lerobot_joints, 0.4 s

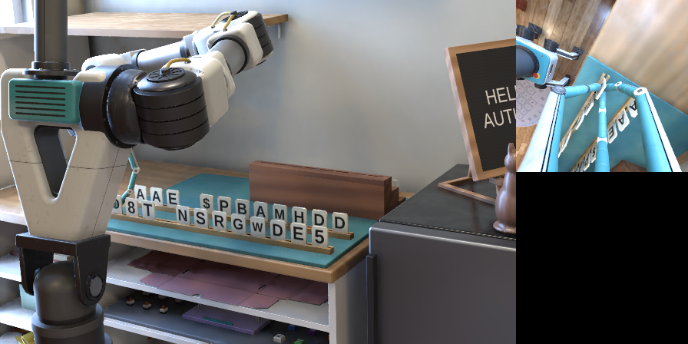R joints 110 -6 -104 81 -77 76 -93, 452 225 49, 0 0 -100, 100 -5 0, 2, tips 0 -9 199, 5 4 199, -5 4 199. Torso joints 230. Base. Camera -1032 -938 615, 85 46 -27, 46 -89 -5
{"j1.pos": 109.6, "j2.pos": -6.1, "j3.pos": -104.3, "j4.pos": 80.8, "j5.pos": -77.3, "j6.pos": 76.4, "j7.pos": -92.9, "grip.pos": 1, "thumb_x.pos": 0.0, "thumb_y.pos": -9.0, "thumb_z.pos": 199.1, "index_x.pos": 5.0, "index_y.pos": 4.1, "index_z.pos": 199.1, "middle_x.pos": -5.3, "middle_y.pos": 4.0, "middle_z.pos": 199.3, "t1.pos": 230.0, "forward.pos": 0.0, "left.pos": 0.0, "turn_left.pos": 0.0}

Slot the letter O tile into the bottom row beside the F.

{"j1.pos": 115.5, "j2.pos": -3.9, "j3.pos": -101.4, "j4.pos": 83.6, "j5.pos": -73.5, "j6.pos": 79.4, "j7.pos": -88.1, "grip.pos": 9, "thumb_x.pos": 0.0, "thumb_y.pos": 8.5, "thumb_z.pos": 192.3, "index_x.pos": -14.2, "index_y.pos": -8.8, "index_z.pos": 189.3, "middle_x.pos": 15.4, "middle_y.pos": -8.8, "middle_z.pos": 188.5, "t1.pos": 230.6, "forward.pos": 0.0, "left.pos": 0.1, "turn_left.pos": 0.0}
